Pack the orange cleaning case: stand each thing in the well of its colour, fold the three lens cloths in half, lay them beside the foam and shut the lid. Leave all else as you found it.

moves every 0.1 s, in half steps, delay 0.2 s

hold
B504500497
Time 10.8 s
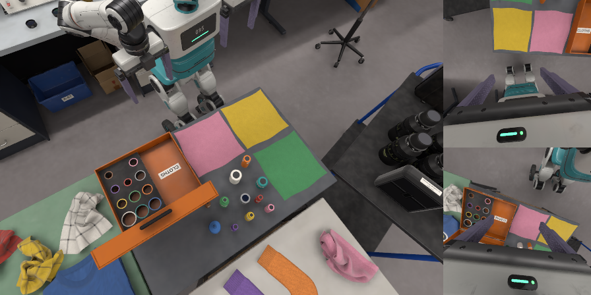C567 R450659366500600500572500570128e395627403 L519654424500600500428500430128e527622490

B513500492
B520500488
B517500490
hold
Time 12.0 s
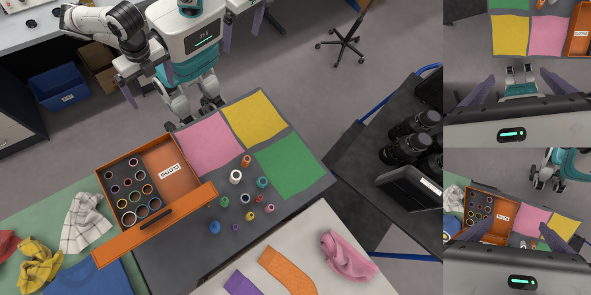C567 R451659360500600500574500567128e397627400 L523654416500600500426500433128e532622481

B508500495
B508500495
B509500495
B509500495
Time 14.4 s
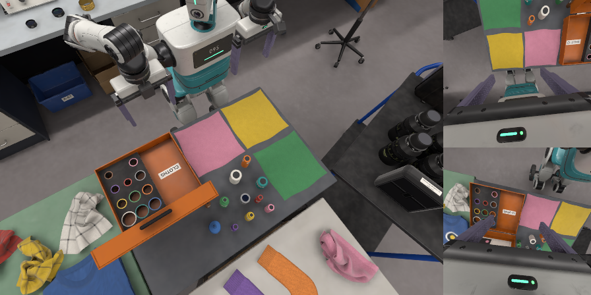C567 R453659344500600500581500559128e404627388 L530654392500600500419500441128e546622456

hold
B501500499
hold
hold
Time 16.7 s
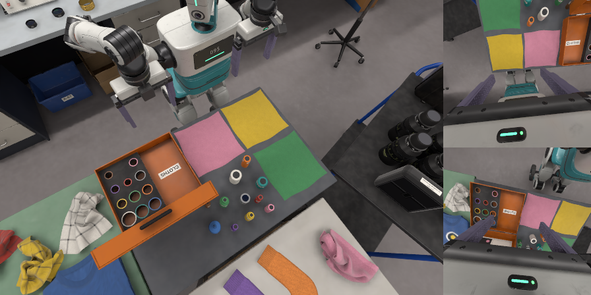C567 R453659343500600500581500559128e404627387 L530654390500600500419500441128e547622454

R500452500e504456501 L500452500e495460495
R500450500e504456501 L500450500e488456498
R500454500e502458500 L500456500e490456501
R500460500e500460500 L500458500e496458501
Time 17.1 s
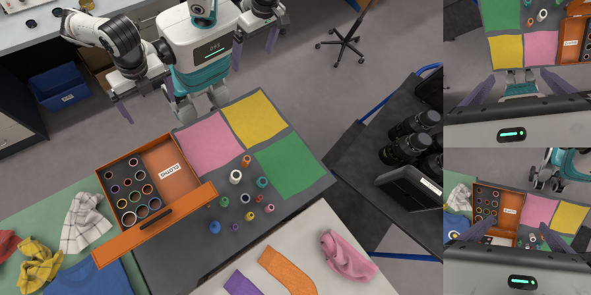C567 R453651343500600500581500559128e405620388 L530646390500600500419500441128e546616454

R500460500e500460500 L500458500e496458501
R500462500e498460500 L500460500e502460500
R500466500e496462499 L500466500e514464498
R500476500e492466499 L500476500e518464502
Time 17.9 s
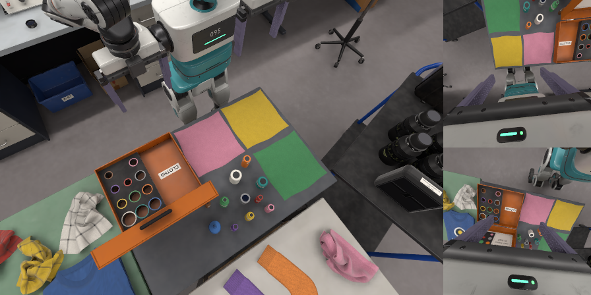C567 R453637343500600500581500559128e404604387 L530631390500600500419500441128e547600455

hold
hold
R498500500500502500500
R492500497500506500500
R484502496500512500500
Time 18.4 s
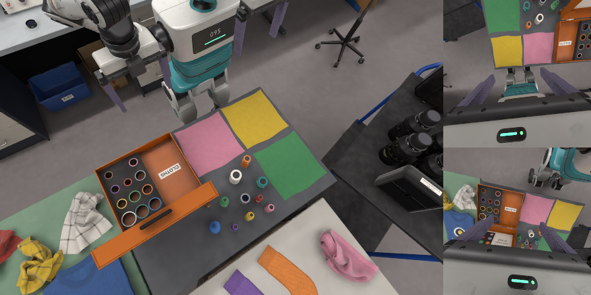C567 R453636343500600500581500559128e404604388 L530631390500600500419500441128e547600454

R478504497498516498500
R472506496498522498500
R464508495498528498500
R458510495500534498500
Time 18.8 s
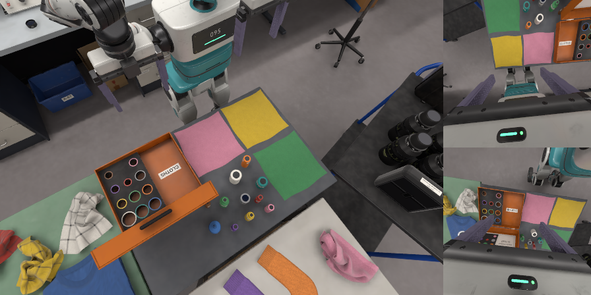C567 R450637342501600500585500552128e402605388 L530631390500600500419500441128e547600454

R454514494501538496500
R452518494501542496500
R448522495501546496500e457528508
R446528495503550494500e453534508
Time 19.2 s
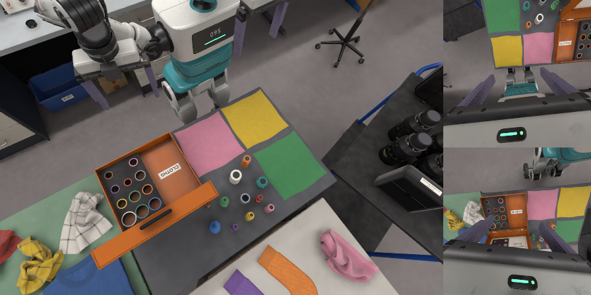C567 R441639341503600499596498529128e395608391 L530631390500600500419500441128e547600454

R448534497503552494500e455538508
R450540497505554495500e457540508
R454546498507556493500e457544506
R458552499509558493500e457550504
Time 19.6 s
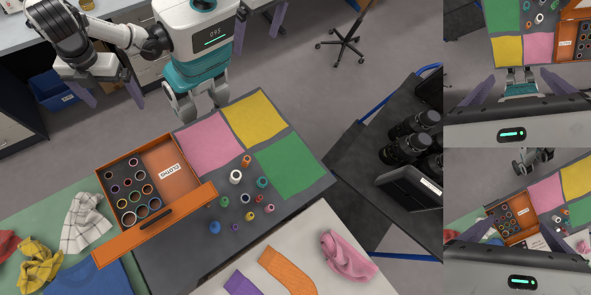C567 R430646340507600498599493492128e385615393 L530631390500600500419500441128e547600454

R464558499509558495500e460554501
R474562501511558495500e464558497
R486564498513558494500e469562492
R495568495515558496500e476562485
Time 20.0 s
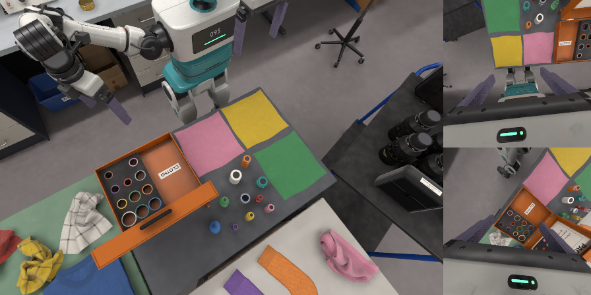C567 R421657340512599500586490450128e375627394 L530631390500600500419500441128e547600454

R505568495514558498500e482560482
R517568496514556498500e487562478
R527566495512554500500e494564471
R533562494512554502500e500562466
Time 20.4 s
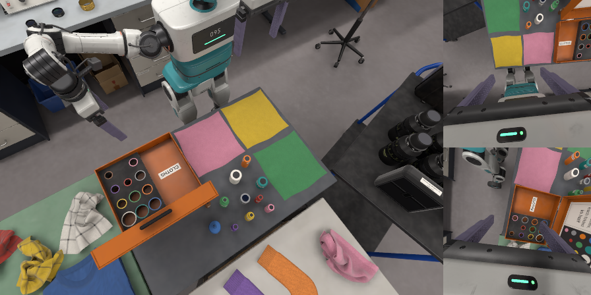C567 R420674339517598504551495414128e369644390 L530631390500600500419500441128e547600454

R539560491514554502500e507554465
R546558488514554502500e513548461
R552554489512554504500e517546460
R558548491509552505500e522542456
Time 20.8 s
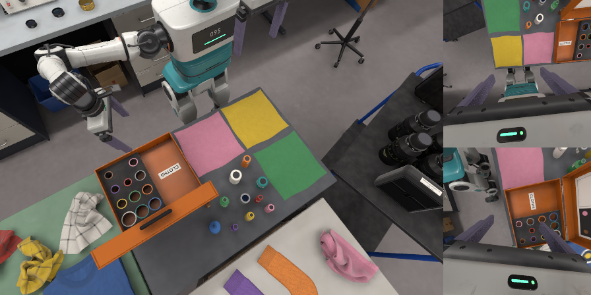C567 R426686338519598506517503402128e369653384 L530631390500600500419500441128e547600455

R561542494507550507500
R565536494505548507500
R567532497503546506500e536526456
R567528499499544506500e537516461 Le500500500
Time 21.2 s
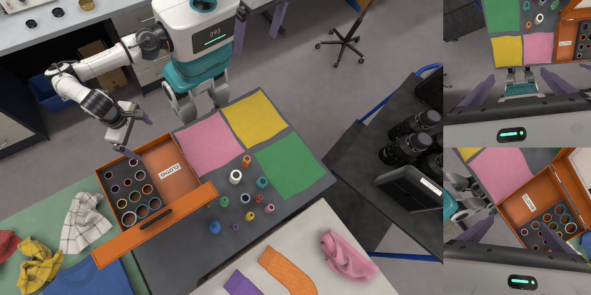C567 R439697336517598506478510403128e375663374 L530631390500600500419500441128e547600454

R567522499497542506500e535510460
R566514501496542503500e541508461
R564514502494540503500e543502463
R562510504492538503500e539496467 L500500500
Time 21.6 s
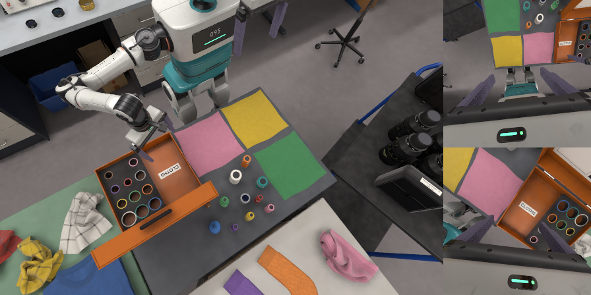C567 R455703335513599501443508418128e386668363 L530631390500600500419500441128e547600454

R558506506492536501500e538492471
R554502505490534499500e538492473
R552500505488532498500e540492475
R548498506488528498500e537486479 Le502498502
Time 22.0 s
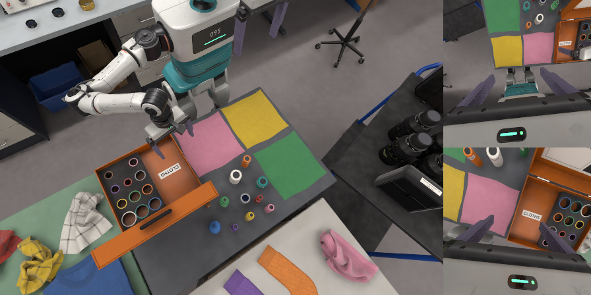C567 R467705336510599492424503435128e393667357 L530631390500600500419500441128e547600454

R543498508488526496500e537484483
R537496507488526496500e528484486
R534496504491522495500e530484488
R530494504491520495500e528484489
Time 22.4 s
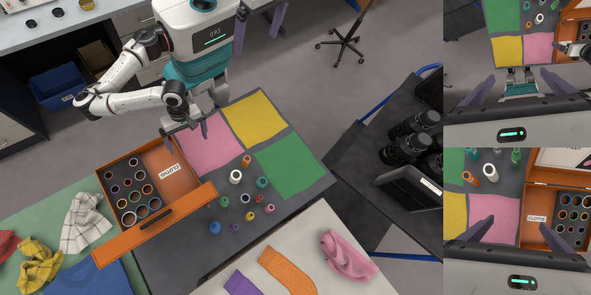C567 R478705337508598481412498453128e401664352 L530631390500600500419500441128e547600455

R526496505491518495500e525486491
R524496505491514495500e523488493
R520496505493512495500e517484496
R514496502494510497500
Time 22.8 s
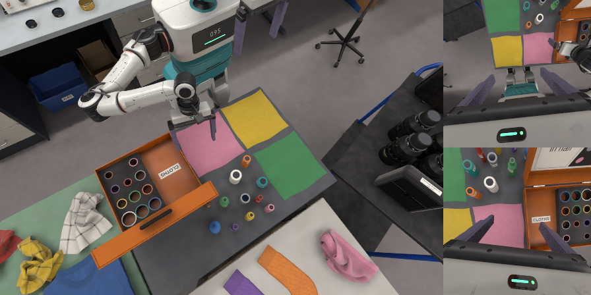C567 R484704338508596472405498468128e408661350 L530631390500600500419500441128e547599455

R510496501496508497500
R508498501
R504500501498502498500
hold
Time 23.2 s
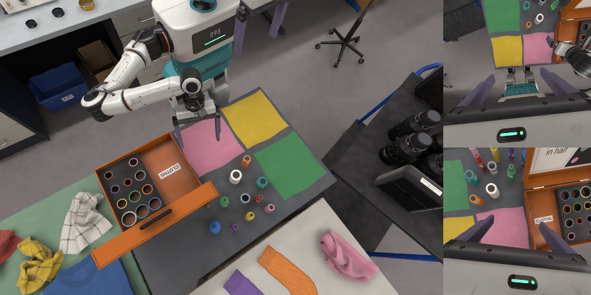C567 R488703339508594467403500476128e411658349 L530631390500600500419500441128e547600454

hold
hold
R518506500500500502493
R538514501500500502481
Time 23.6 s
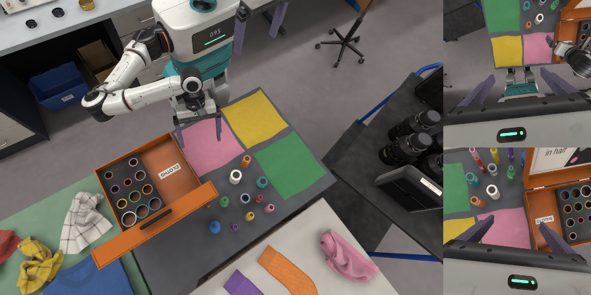C567 R488703339508594466403500477128e411659349 L530631390500600500419500441128e547600454

R556520501500500500500
R566522501500500498465
R577526500e574498489
R587530501500500500484
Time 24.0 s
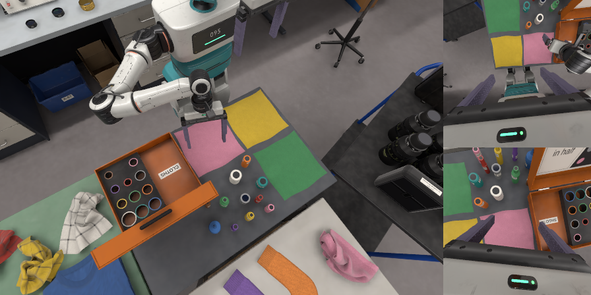C567 R496706339507594467403500477114e419659346 L530631390500600500419500441128e547600454

R591530502
R591532502500500498485
R589530499
R585530499498498498493
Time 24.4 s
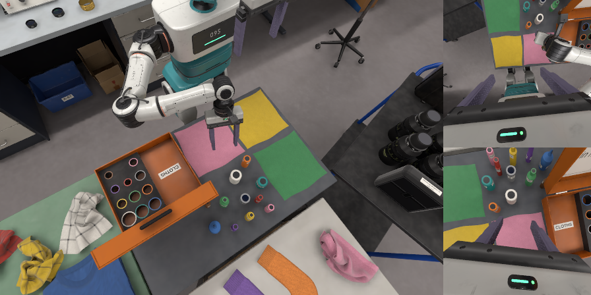C567 R514712339507594467403499478078e437660345 L530631390500600500419500441128e546600454

R571536497
R551540493
R530540488500500500500
R514536488
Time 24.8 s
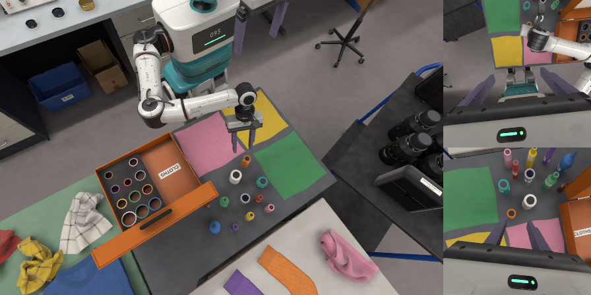C567 R533721339507594467403500477056e456664347 L530631390500600500419500441128e546600454

R505520493
hold
R500500500
hold
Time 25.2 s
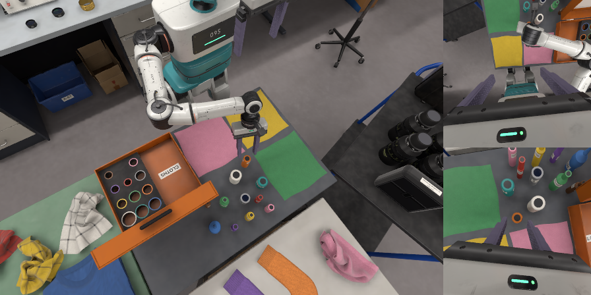C567 R536727336507594467403499477056e457666347 L530631390500600500419500441128e547600454

R500504500
R501518494
R504534488
R504544484
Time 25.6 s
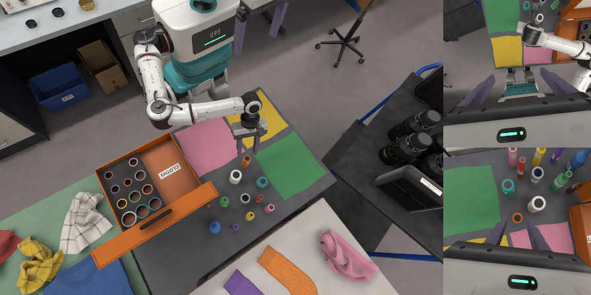C567 R536728336508594467403500477056e457667347 L530631390500600500419500441128e547600454

R504544482
R504538486
R503528490
R501518494
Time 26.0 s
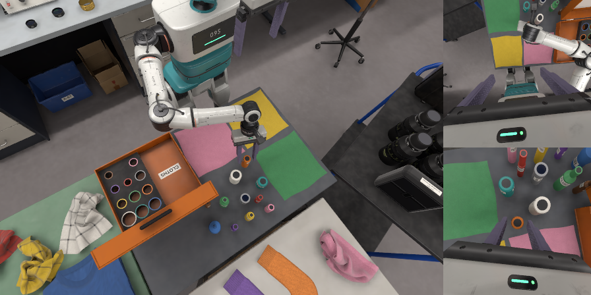C567 R537737333507594467403499477056e458670347 L530631390500600500419500441128e547600454

R500506498
hold
R500498500500500500496
hold
hold
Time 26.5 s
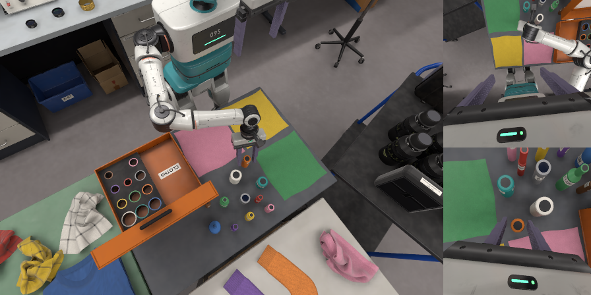C567 R537740332507594467403500477056e458672347 L530631390500600500419500441128e547600454

hold
R500500500500500500496
hold
R500500500500500500496
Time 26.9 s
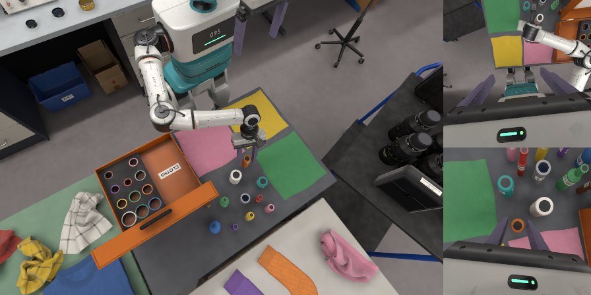C567 R537740332507594467403500477048e458672347 L530631390500600500419500441128e547600454

hold
R500500500500500500496
hold
R500500500500500500496
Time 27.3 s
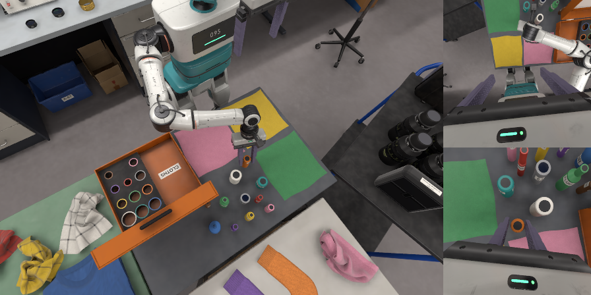C567 R537740332507594467403500477040e458672347 L530631390500600500419500441128e547600454

hold
R500500500500500500496
hold
R500500500500500500496
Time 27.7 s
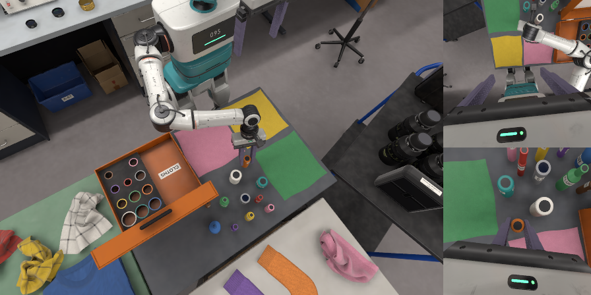C567 R537740332507594467403500477033e458672347 L530631390500600500419500441128e547600454

hold
R500500500500500500496
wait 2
R500480500
R500458500
R500438500
R496428499
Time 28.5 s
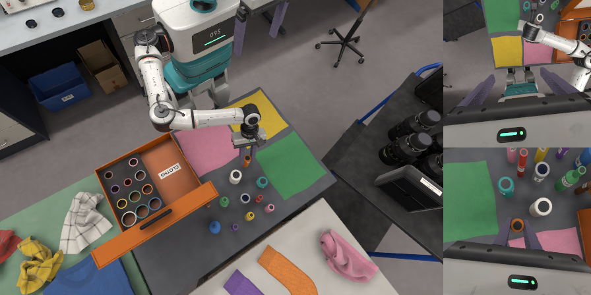C567 R538736332508594467403500477032e458672347 L530631390500600500419500441128e547600454

R484422500500502500500
R464426497500504500500
R437448492500506500500
R414474491500508500500e423482488
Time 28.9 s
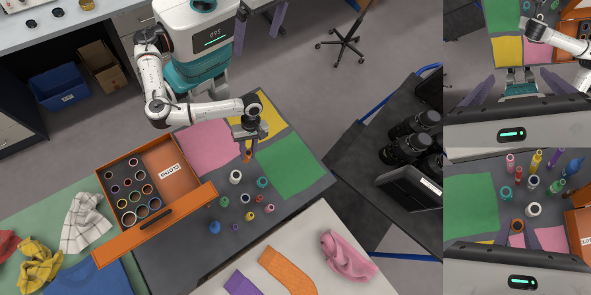C567 R535721332508594466402500478032e456665347 L530631390500600500419500441128e547600454

R403488489500510500500 Le502496502
R400492491502510502500
R402492491502510502500
R402494491502510502500
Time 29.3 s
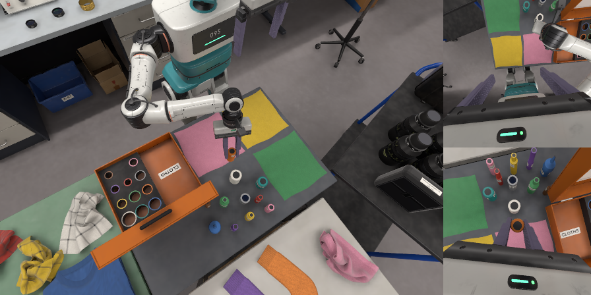C567 R516715330506594466401501484032e440660345 L530631390500600500419500441128e546601454

R403492487502510500500
R403492483500508500500
R404494477500508502500
R407496472500510502500
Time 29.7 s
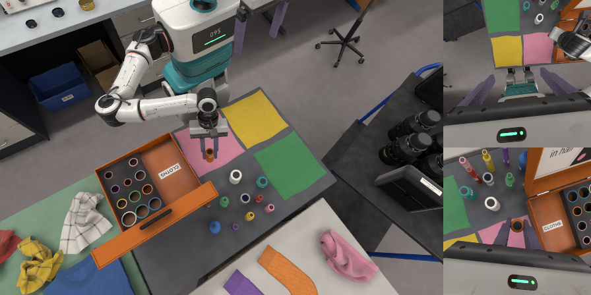C567 R495713327504594466400501491032e420661346 L530631390500600500419500441128e547600454

R409498468502510502500
R410498462500510500500
R411498456500508500500
R413500454500508502500
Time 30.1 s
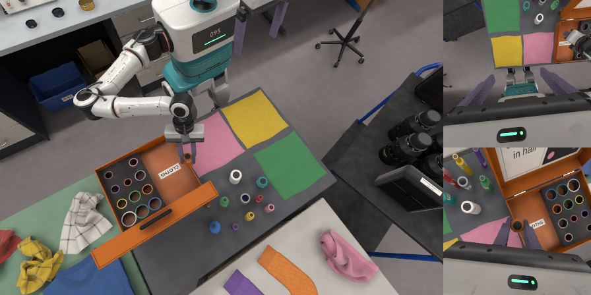C567 R474712321501594466400500498032e402662352 L530631390500600500419500441128e547600454

R413502452500510502500
R415502453500510500500
R416500451500508500500
R415502453498508502500
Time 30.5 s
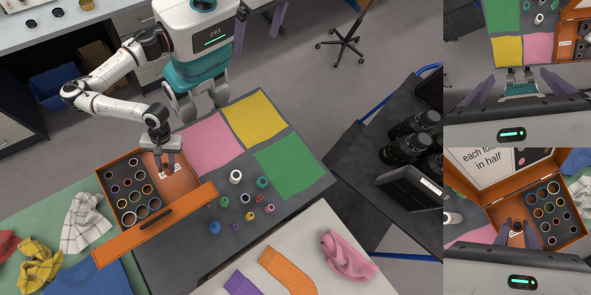C567 R452712310499594466400500505032e386664362 L530631390500600500419500441128e547600454

R421514455498508502500
R431530461498508500500
R457550476
R483560490
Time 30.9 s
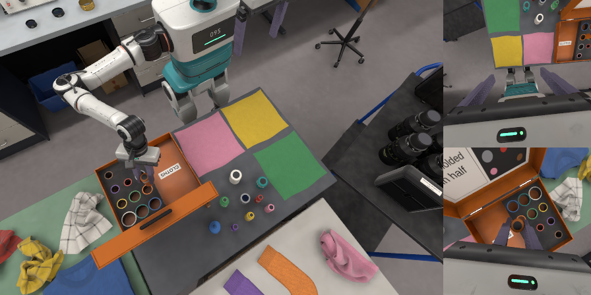C567 R437714301496594466401500511032e381665367 L530631390500600500419500441128e547600454

R496554497
R500542500
R500524500
hold
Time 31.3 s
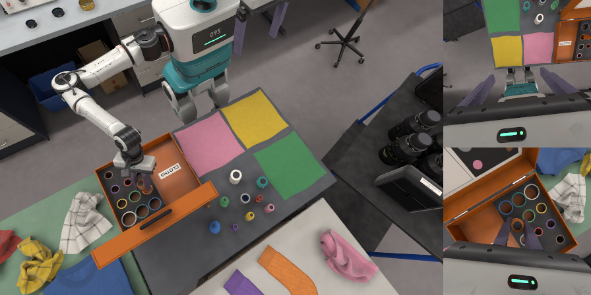C567 R433727299496594466401500512032e378666370 L530631390500600500419500441128e547600454

hold
hold
R500510502
R500520502
R500524502
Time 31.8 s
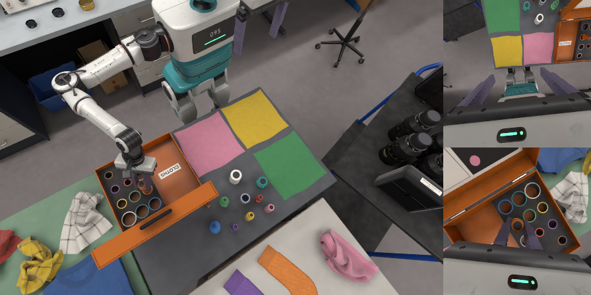C567 R433728299496594466401500512032e378666370 L530631390500600500419500441128e547600454

R500524500
R500524500
R500524500
R500524500
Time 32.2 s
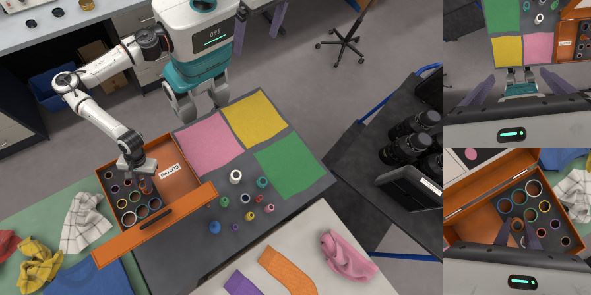C567 R433733299496594466401500512032e378667370 L530631390500600500419500441128e547600454

R500522500
R500512500
R500510502
R500510502502500500500
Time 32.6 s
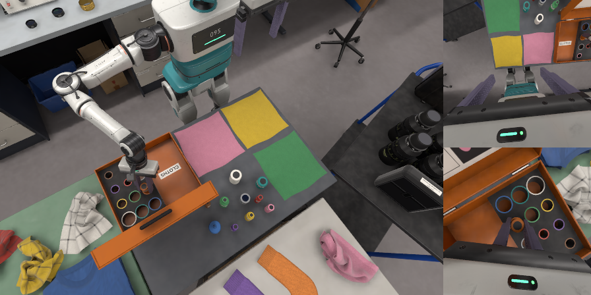C567 R433738299496594465401500512033e378667370 L530631391500600500419500441128e547600454

hold
R500508502
R500506502
R500504502502500500510
R500502502502500500508
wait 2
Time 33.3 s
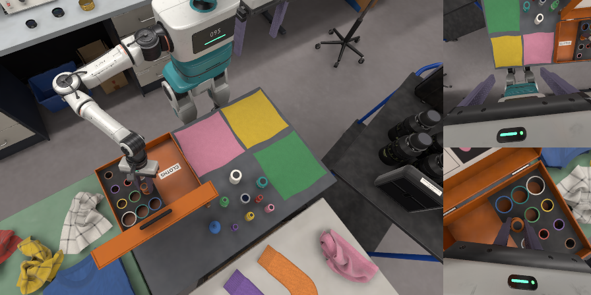C567 R433738299496594466401500512036e378667370 L530631390500600500419500441128e547600454

hold
hold
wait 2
R500480500
R500458500
